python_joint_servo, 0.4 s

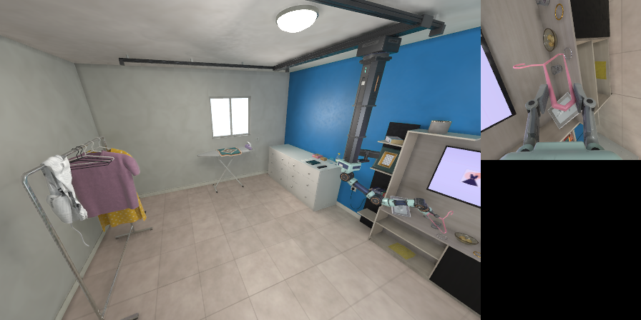R joints 68 60 60 42 -92 -141, 407 -575 884, 75 -6 -66, -65 5 -75, 44. Torso joints 20. Base. Camera -1551 -1435 1938, 17 92 -36, 98 -19 -2
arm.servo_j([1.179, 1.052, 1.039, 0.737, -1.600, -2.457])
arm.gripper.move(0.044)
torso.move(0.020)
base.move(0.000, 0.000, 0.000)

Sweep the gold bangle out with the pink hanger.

arm.servo_j([1.170, 1.068, 0.993, 0.727, -1.587, -2.476])
arm.gripper.move(0.035)
